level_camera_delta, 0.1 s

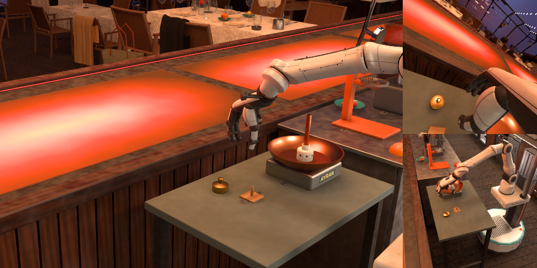R 164 682 1738, 0 100 0, -49 0 87, 68, tips 21 22 176, 34 111 178, 9 111 177, -14 57 94, -30 55 85. Base. Camera 1673, 1 36 93, 100 -3 0

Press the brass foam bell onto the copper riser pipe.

R462532482500501501499t500500500i500500500m500500500r500500500l501500500 B500500500
